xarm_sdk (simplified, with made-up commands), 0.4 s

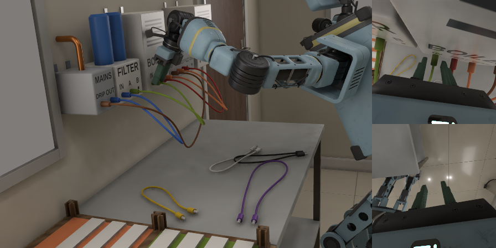R 370 -340 230, 0 1 -100, 44 -90 -1, 35. L 514 570 350, 45 16 -88, 33 -95 -1, 35. Base. Camera -552 1588 613, 66 -70 -28, -74 -67 -7
right.set_servo_cartesian([370.1, -340.2, 229.5, -179.5, -0.1, 25.8])
right.set_gripper_position(267)
left.set_servo_cartesian([514.3, 570.4, 349.7, -179.7, -28.3, 18.8])
left.set_gripper_position(267)
base.move(0.0, 0.0, 0.0)

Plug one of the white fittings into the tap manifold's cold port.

right.set_servo_cartesian([369.6, -340.1, 229.8, -179.5, -0.1, 25.8])
left.set_servo_cartesian([472.8, 499.2, 374.0, -179.8, -28.2, 18.7])
